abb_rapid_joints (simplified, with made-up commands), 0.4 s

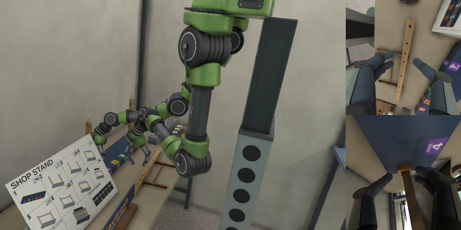R joints -18 25 51 27 -37 -167, 609 64 73, -14 55 -83, -99 -6 12, 48, tips 0 -32 145, 12 33 147, -12 32 146. L joints -38 -9 111 -24 -83 -134, 361 41 138, -19 2 -98, 97 17 -18, 40, tips 0 29 146, 12 -28 147, -12 -28 146. Torso joints 692. Base. Camera -106 1003 794, 30 -89 -36, -93 -35 10
T_ROB_R: MoveAbsJ [-18.0,24.6,51.2,27.0,-36.6,-167.4], v10, fine, tool0;
T_ROB_R: g_MoveTo 47.6;
T_ROB_R: Set_thumb [0.0,-31.9,145.1];
T_ROB_R: Set_index [11.5,33.2,146.6];
T_ROB_R: Set_middle [-11.5,32.3,146.5];
T_ROB_L: MoveAbsJ [-38.0,-9.3,111.2,-23.6,-83.3,-134.2], v10, fine, tool0;
T_ROB_L: g_MoveTo 40.0;
T_ROB_L: Set_thumb [0.0,29.0,145.6];
T_ROB_L: Set_index [11.5,-28.4,146.8];
T_ROB_L: Set_middle [-11.5,-27.7,146.4];
Set_torso [691.7];
Set_base [0.0,0.0,0.0];

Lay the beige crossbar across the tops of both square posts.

T_ROB_R: MoveAbsJ [-10.5,25.3,56.7,22.7,-47.6,-165.5], v200, fine, tool0;
T_ROB_R: g_MoveTo 25.7;
T_ROB_R: Set_thumb [0.0,-22.6,145.3];
T_ROB_R: Set_index [11.5,23.6,146.7];
T_ROB_R: Set_middle [-11.5,22.8,146.7];
T_ROB_L: MoveAbsJ [-49.0,-5.5,100.0,-27.9,-69.5,-116.6], v300, fine, tool0;
T_ROB_L: g_MoveTo 39.7;
T_ROB_L: Set_thumb [0.0,28.8,145.5];
T_ROB_L: Set_index [11.5,-28.6,146.8];
T_ROB_L: Set_middle [-11.5,-27.4,146.3];
Set_base [-0.1,0.2,0.0];
